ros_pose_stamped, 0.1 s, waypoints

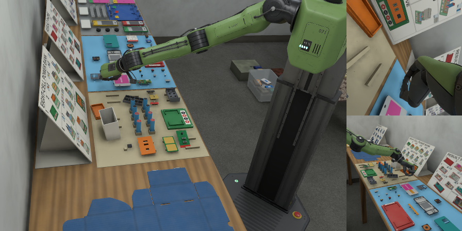R 354 -763 53, -47 -42 -77, 69 -73 -2, 0, tips 17 39 106, 19 51 108, 6 43 68, -10 41 60. Base. Camera 1387 256 922, -69 -43 -59, -59 80 10
pose: {position: {x: 0.3535, y: -0.7632, z: 0.0534}, orientation: {x: 0.874, y: 0.350, z: -0.315, w: 0.117}}
gripper: {position: 0.0000}
thumb: {thumb_x: 0.0172, thumb_y: 0.0395, thumb_z: 0.1064}
index: {index_x: 0.0194, index_y: 0.0511, index_z: 0.1079}
middle: {middle_x: 0.0062, middle_y: 0.0434, middle_z: 0.0680}
ring: {ring_x: -0.0097, ring_y: 0.0414, ring_z: 0.0602}
base: {forward: 0.0000, left: 0.0000, turn_left: 0.000}

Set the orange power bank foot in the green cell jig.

pose: {position: {x: 0.3618, y: -0.7587, z: 0.0550}, orientation: {x: 0.874, y: 0.354, z: -0.313, w: 0.119}}
gripper: {position: 0.0003}
thumb: {thumb_x: 0.0172, thumb_y: 0.0404, thumb_z: 0.1054}
index: {index_x: 0.0194, index_y: 0.0511, index_z: 0.1068}
middle: {middle_x: 0.0061, middle_y: 0.0433, middle_z: 0.0697}
ring: {ring_x: -0.0097, ring_y: 0.0414, ring_z: 0.0601}
base: {forward: 0.0001, left: 0.0000, turn_left: -0.001}
